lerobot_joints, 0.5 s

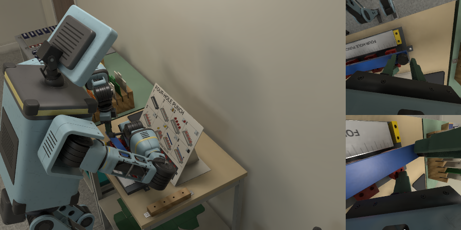R joints 73 20 -86 107 59 -46 84, 354 118 63, 0 72 -70, 0 70 72, 0. L joints 113 42 -116 137 74 -72 68, 306 163 105, 0 0 -100, 48 88 0, 38. Torso joints 456. Base. Camera -164 -1276 1280, 40 69 -60, 85 -52 -4
{"right_j1.pos": 73.4, "right_j2.pos": 19.6, "right_j3.pos": -86.3, "right_j4.pos": 106.5, "right_j5.pos": 58.8, "right_j6.pos": -45.5, "right_j7.pos": 83.7, "right_grip.pos": 0, "left_j1.pos": 113.4, "left_j2.pos": 41.8, "left_j3.pos": -115.9, "left_j4.pos": 136.7, "left_j5.pos": 73.8, "left_j6.pos": -72.3, "left_j7.pos": 68.2, "left_grip.pos": 35, "t1.pos": 456.5, "forward.pos": 0.0, "left.pos": 0.0, "turn_left.pos": 0.0}

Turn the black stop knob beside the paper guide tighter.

{"right_j1.pos": 72.5, "right_j2.pos": 19.4, "right_j3.pos": -86.8, "right_j4.pos": 105.4, "right_j5.pos": 58.5, "right_j6.pos": -44.8, "right_j7.pos": 82.9, "right_grip.pos": 0, "left_j1.pos": 113.5, "left_j2.pos": 41.9, "left_j3.pos": -115.8, "left_j4.pos": 136.7, "left_j5.pos": 74.0, "left_j6.pos": -72.3, "left_j7.pos": 68.1, "left_grip.pos": 0, "t1.pos": 456.0, "forward.pos": 0.1, "left.pos": 0.0, "turn_left.pos": 0.0}
